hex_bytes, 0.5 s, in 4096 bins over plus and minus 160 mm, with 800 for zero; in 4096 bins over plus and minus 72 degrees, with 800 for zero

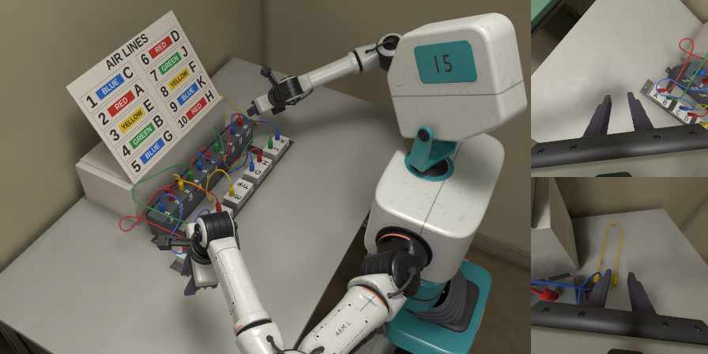R -23 1108 1371, -40 74 55, 81 -1 59, 35. L -165 1016 650, -30 94 17, -24 -25 94, 36. Base. Camera 1173, 1 72 69, 100 -1 0

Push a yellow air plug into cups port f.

8127ED828800800800B90800800800800800800B8F800800800
